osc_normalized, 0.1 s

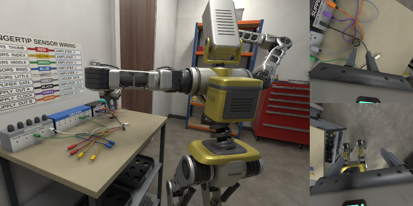R 290 -180 351, 0 0 -100, 0 -100 0, 110. L 329 488 105, 33 -12 -94, -34 -94 0, 28. Base. Camera -596 425 388, 94 -20 -27, -20 -98 4

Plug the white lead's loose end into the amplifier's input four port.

[0.000, 0.000, 0.000, 0.000, 0.000, 0.000, -1.00, -0.069, -0.056, -0.006, 0.000, 0.012, -0.207, 0.49, 0.000, 0.000, 0.000]
